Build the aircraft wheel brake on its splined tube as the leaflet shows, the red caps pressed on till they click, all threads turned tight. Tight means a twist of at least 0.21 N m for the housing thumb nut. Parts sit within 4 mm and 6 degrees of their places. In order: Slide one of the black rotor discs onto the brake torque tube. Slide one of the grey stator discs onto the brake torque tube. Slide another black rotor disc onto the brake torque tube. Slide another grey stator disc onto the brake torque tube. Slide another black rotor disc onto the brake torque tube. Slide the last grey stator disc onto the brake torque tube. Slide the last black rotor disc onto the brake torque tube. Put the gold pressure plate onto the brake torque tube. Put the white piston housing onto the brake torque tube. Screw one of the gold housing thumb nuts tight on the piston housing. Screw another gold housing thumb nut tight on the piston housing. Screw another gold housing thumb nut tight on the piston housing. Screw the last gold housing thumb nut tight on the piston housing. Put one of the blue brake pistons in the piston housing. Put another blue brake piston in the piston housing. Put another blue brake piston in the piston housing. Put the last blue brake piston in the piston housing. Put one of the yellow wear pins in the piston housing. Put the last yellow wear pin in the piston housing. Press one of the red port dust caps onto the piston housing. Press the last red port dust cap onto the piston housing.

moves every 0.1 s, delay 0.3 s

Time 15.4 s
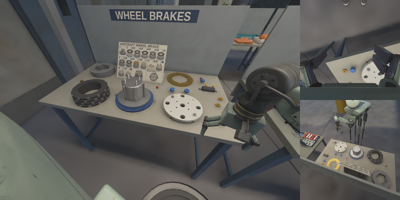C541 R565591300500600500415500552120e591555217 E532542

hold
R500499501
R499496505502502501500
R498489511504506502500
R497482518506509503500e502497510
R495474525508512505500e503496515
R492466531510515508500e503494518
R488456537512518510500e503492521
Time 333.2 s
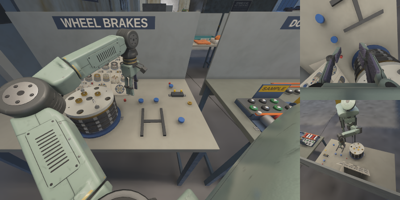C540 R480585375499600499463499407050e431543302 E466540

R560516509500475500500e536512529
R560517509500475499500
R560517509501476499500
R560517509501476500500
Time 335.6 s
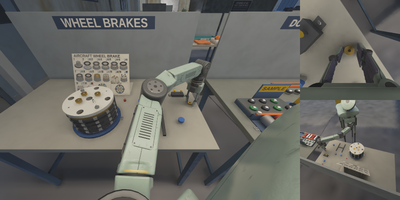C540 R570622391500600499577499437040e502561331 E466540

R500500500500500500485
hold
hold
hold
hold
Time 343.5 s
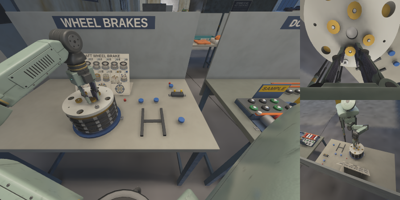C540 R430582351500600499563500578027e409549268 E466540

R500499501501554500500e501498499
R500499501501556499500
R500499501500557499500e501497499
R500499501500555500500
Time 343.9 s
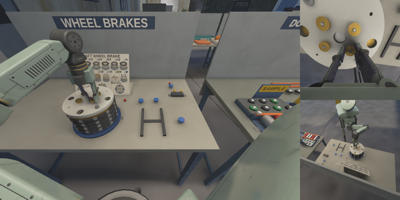C540 R430582351500600499600500506027e409549269 E466540

R500499501500556500500e499502501
R500499501500555500500e501498500
R500499501500556500500
R500499500500555499500e501497499
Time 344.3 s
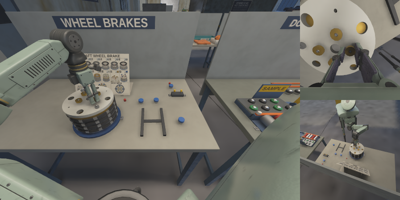C540 R430582352500600500572500430027e409549269 E466540

R500499500500555499500
R500499500500555500500e501497499
R500499500501555500500e501496498
R500499500501555500500
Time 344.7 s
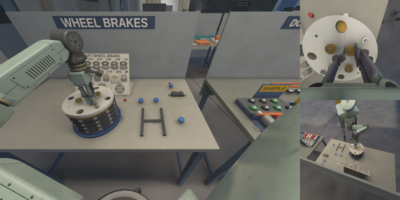C540 R430581351500600499496499400027e409549269 E466540

R500499500500555500500e500499500
R500499500500555500500
R500499500501551500500e498505502
R500499500500532500500
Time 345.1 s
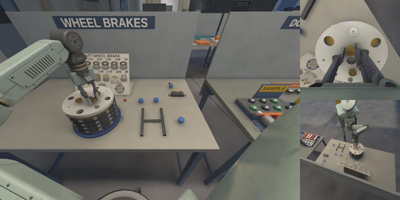C540 R430581351500600500424500435027e408550269 E466540

R500499501500512500500
hold
hold
R500500500500500500500
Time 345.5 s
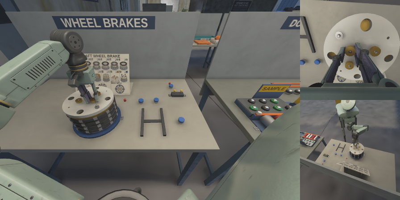C540 R430582351500600499400500498027e408551269 E466540

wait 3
R500498501500475500510
R500498501501449500508
R500498501501440500500
R500500500500441500500
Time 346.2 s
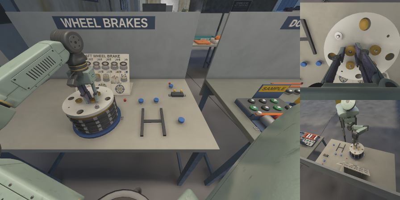C540 R430582351500600499400500501027e408551269 E466540

R499501501500440500500
R500500500500441500500e508480494
R500499500500441500500e504489497
R499499500500441500500
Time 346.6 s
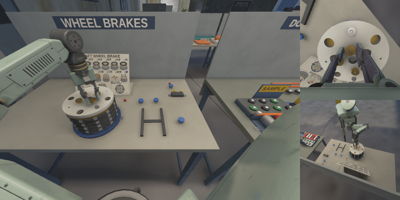C540 R430581351500600500432500427035e410545267 E466540

R499501500500441500500e500500500
R499500500500440500500e499501500
R500500500500441500500e498504501
R500500500500440500500
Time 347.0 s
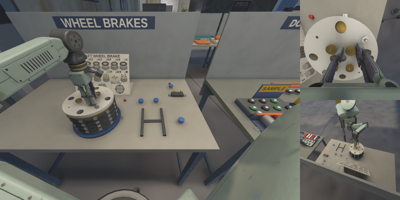C540 R430581352500600500514500401035e412539265 E466540

R500501500500440500500e499501500
R499500499500441501500e499502500
R499500499500441500500e498503500
R500500499500441500500e500499499
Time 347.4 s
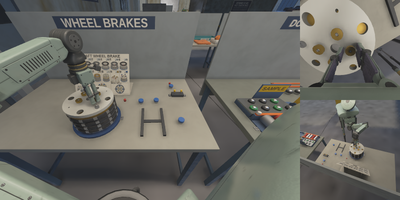C540 R430581352501600500586499450035e412539265 E466540

R500500499500441500500e500500500
R500500500500440500500e501498500
R500500500500441500500e500499500
R500499499500440500500e499502501
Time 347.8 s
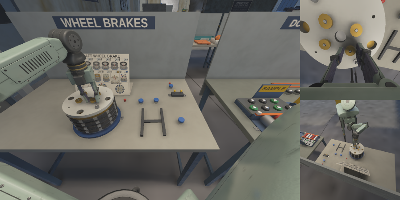C540 R430581351500600500594500535035e412540265 E466540

R501500499500440500500e500500500
R501500500500441500500e500499500
R500500500500441500500e501498500
R500500500500449500488
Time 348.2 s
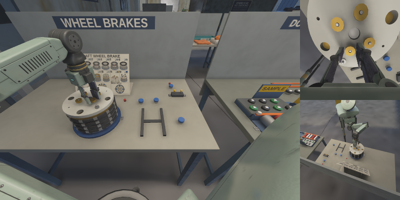C540 R430581351500600500530500595035e412540265 E466540

R500500500500489500500
R500500500500535500500
R500501500499556500500
R500500500499561500500
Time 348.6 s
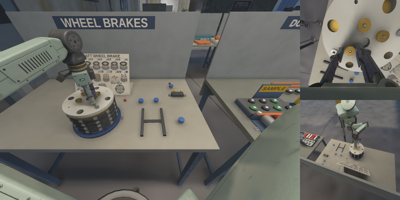C540 R430581351500600500448500586034e412538264 E466540

R500501500500561500494e492521508
R500501500500561499500
R499501500500560499500e497508503
R499501500500560499500
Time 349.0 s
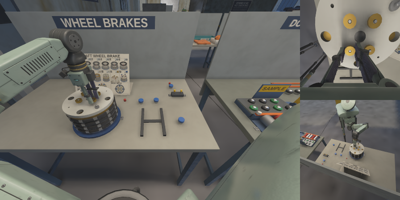C540 R430581351500600500512501599028e410544266 E466540

R499501500500560500500e500501500
R499501501500559500500e500498499
R499501501500560500500e499502500
R499501501500559500500e500499499
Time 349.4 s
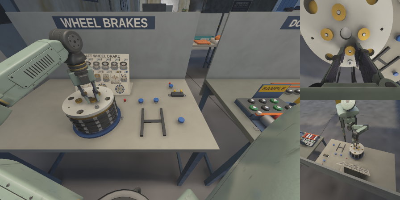C540 R430581351500600500586500551027e408549269 E466540

R499501501500561500500
R500501501500561500500e500498499
R500501501500560499500
R500501501500559499500e500499500
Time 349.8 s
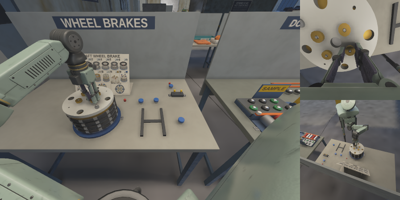C540 R430581351500600499594500466027e409549269 E466540

R500501501500559500500e501497499
R500501501500559500500e500501500
R500501501500559500500e500499500
R500501501500560500500e500499499
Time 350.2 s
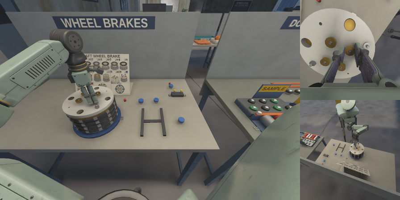C540 R430581351500600499530499405027e409549269 E466540

R500501501500560499500e500498498
R501501501500561499500
R501501501501560500500e498508503
R501501500501555500500e499500498
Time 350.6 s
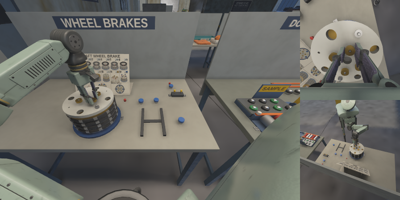C540 R430582351500600499446499416027e409549269 E466540

R501501500500536499500
R501501500500512499500
hold
hold
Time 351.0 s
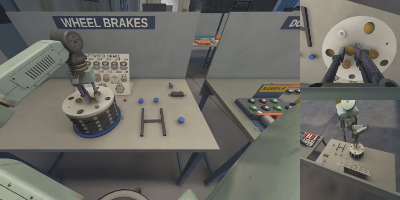C540 R430581351500600500401500489027e408550269 E466540

R501501501500475500510
R501501501500450500508e505483494
R501500501500440500500
R500499500500440500500
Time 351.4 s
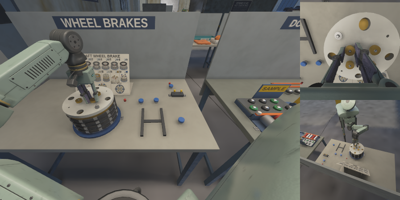C540 R430582351500600500400500500027e408550269 E466540

R499500500500439500500
R499500501500440500500e503493497
R500500501501441500500e501497498
R500500500500440500500e499502500
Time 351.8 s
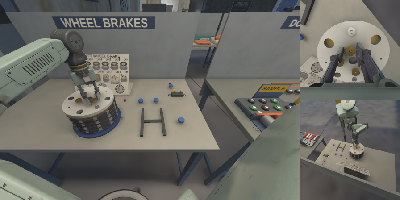C540 R430582351500600499431499428035e411542266 E466540

R499500499500440500500e500499499
R499500500500440500500e499501500
R500500500500441500500e501498499
R500500500500440500500e500500500
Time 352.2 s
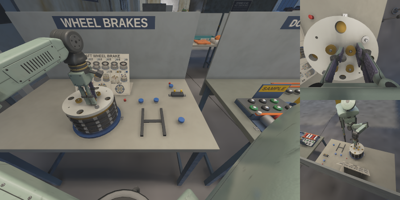C540 R430582352500600500513500401035e412540266 E466540

R499500499500439501500e499502500
R499500500500441500500e499501500
R500500500500440500500e500499499
R500500499500440500500e500499499
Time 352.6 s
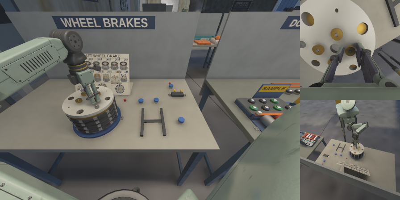C540 R430582352500600500586500450035e412540265 E466540

R500500499500441500500e500499499
R500500499500441500500e500499499
R500500500500440500500e499502501
R500500500500440500500e501498500
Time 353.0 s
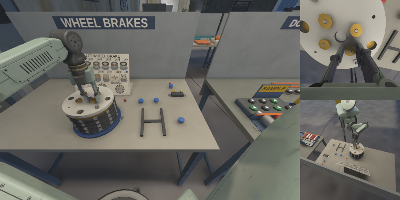C540 R430582351500600500593500536035e412540265 E466540

R501500500500441500500e500500501
R501500499500440500500e501498501
R500500500500441500500e499502501
R500500500500448500489
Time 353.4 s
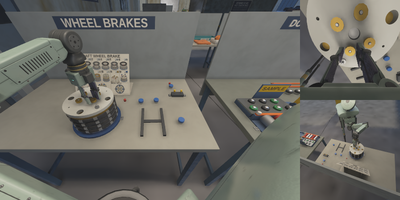C540 R430582351500600500531500595035e412540265 E466540

R500500500500490500500e498504502
R500500500500534500500
R500501500500556500500
R499501500500559500500
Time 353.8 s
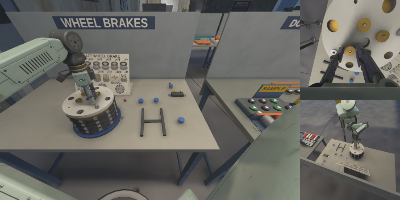C540 R430582351500600500449500586035e412539265 E466540

R499501501499560500500
R500501501500561500495e497510505
R500501501500559500500e499504501
R500501501500560500500e499504501
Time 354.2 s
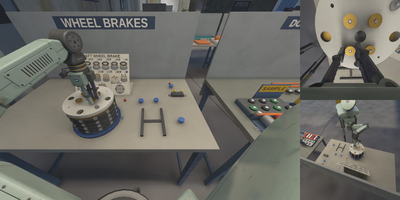C540 R430582351500600500513500599028e409546267 E466540

R500501501500559499500e499501500
R500501501500559499500
R500501501500560500500e500499499
R500501501500560500500
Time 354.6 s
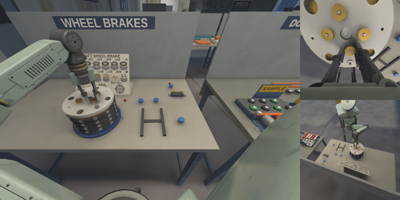C540 R430582351500600500586500551028e409549268 E466540

R500501501500560500500e500498499
R500502501500560500500e500499499
R500502500500560500500e500500499
R500502500500560500500e500500499
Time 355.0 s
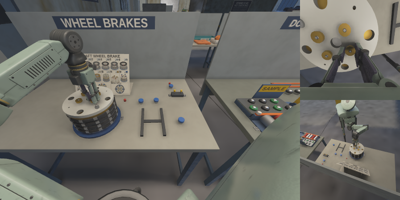C540 R430582352500600499594500465027e408549269 E466540

R500502500500559499500e499503500
R500502500500559499500e500499499
R500502500500560500500
R500502500500560500500e500499499
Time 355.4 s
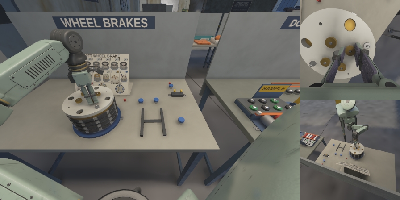C540 R430582352500600500530500405027e409549269 E466540

R500502500500560500500e499500499
R500502500500559500500e500499499
R500502500500560500500e500500499
R500502500500556500500
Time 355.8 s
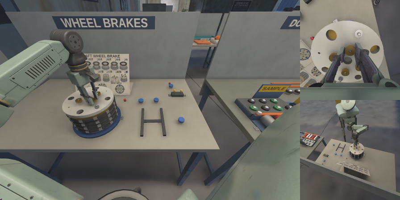C540 R430582351500600499444500417027e409549269 E466540

R500502500500534500500
R500502501500513499500
hold
hold
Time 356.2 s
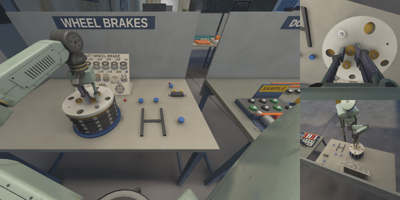C540 R430582351500600500401500489027e408550269 E466540

R500500500500500500500
hold
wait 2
R500501501500474500510
R500502501500449500507
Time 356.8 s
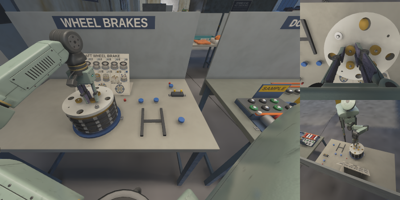C540 R430582351500600500400500501027e408551269 E466540

R500503501500441500500
R500501501500441500500
R500500501500440500500
R500499500500440500500
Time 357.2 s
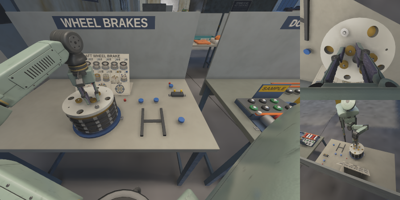C540 R430582351500600500411500454034e409548268 E466540

R499500500500441500500e504490498
R499500500500442500500e503493499
R500500500500440500500e500500500
R500500500500440501500e501498500
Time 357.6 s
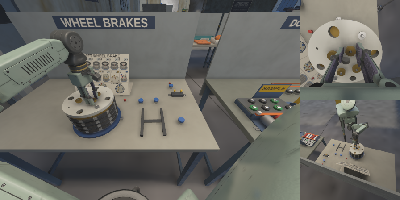C540 R430582352500600500480500402035e411542266 E466540

R499500500500439500500e499501501
R499500500500440500500e499501500
R499500500500441500500e499502500
R500500499500441500500e501499499
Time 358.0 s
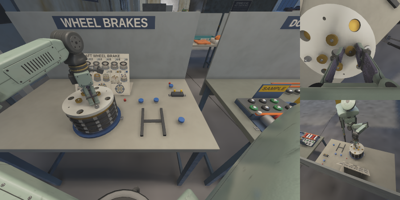C540 R430582352500600500565500424035e412540265 E466540

R500500499500440500500e500500499
R500500499500441500500e500499499
R500500500500439500500e500500500
R500500500500440500500e499502501
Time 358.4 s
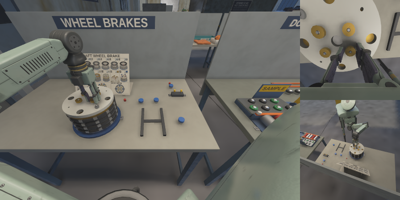C540 R430582351500600500600500502035e412540265 E466540

R500500500500440500500e500500500
R500500499500440500500e500500500
R501500499499440500500e501499500
R501500500500440500500e499502501
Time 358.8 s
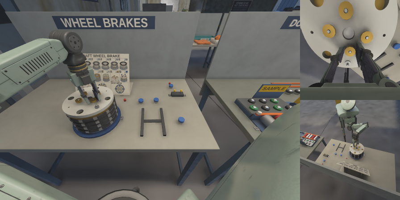C540 R430582351500600500560500580035e411541265 E466540

R501500500500440500500e501498500
R500500500500447500489
R500500500500490500500
R500500500500534500500
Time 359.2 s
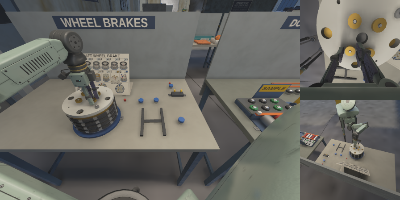C540 R430582351500600500475500597035e411540265 E466540

R499501500500556500500
R499501500500561500500
R499501500500561500495e492521508
R499501501500559500500
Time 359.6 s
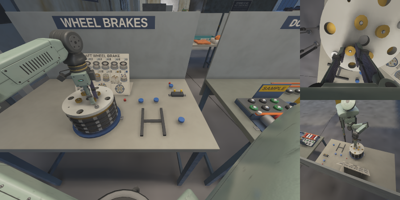C540 R430582351500600500478500598028e411540265 E466540

R499501501500559500500e498508503
R499501501500559500500e500502501
R499501501500560500500e500501500
R499501502500560500500e500500500
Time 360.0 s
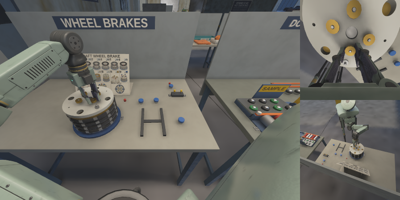C540 R430582351500600500564500577028e409549268 E466540

R500501502500559499500e499503501
R500501502500559499500e500499500
R500501502501559500500
R500501501501560500500e500499499
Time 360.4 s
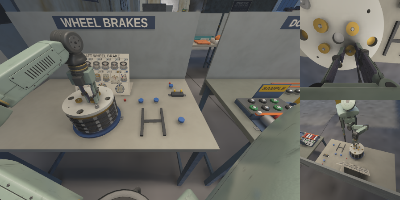C540 R430582351500600499600500497028e409549268 E466540

R501501501500561500500e500500500
R501502501500560500500e501499500
R501502501500559499500e500500500
R501502501500561499500e499502500
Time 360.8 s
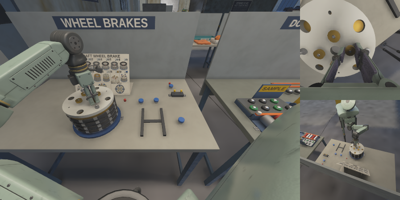C540 R430583351500600500560500420028e408550269 E466540

R501502500500561500500e500499499
R501502500500560500500
R501502500500561500500e500499499
R501502500500559499500
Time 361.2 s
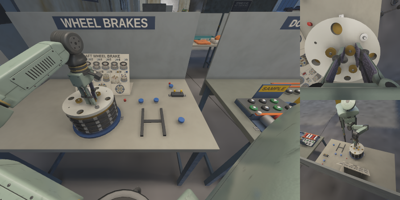C540 R430583352500600500476500403028e408550269 E466540

R501502499500559499500e498508503
R501502499500557500500e500501500
R500502499500536500500e501494497
R500502500499512500500
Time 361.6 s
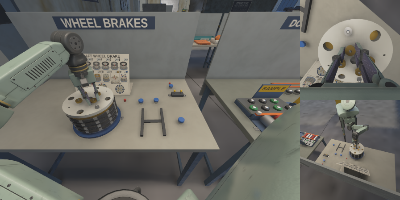C540 R430583351500600500409500458028e408550269 E466540

hold
hold
R500500500500500500500
hold
